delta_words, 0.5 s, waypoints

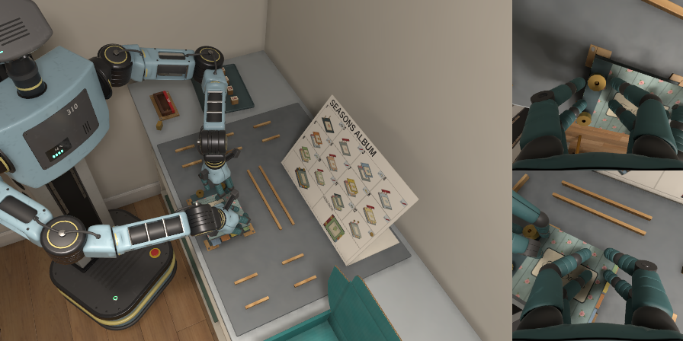R -15 1059 639, 39 77 51, 79 0 -61, 17, tips 19 -16 131, 19 17 131, -19 16 131, -19 -16 131. L -81 1068 749, 0 100 0, 67 0 -74, 33, tips 19 25 131, 19 -25 131, -19 -24 131, -19 24 131. Base. Camera 1132, 3 79 61, 100 -4 0

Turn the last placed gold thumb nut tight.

R down 6 tipaway 0 open 1t500500500i500500500m500501500r500495502 L right 4 down 1 near 3 ccw 16 open 1t500501500i500500500m500501500r500499499 B499500500
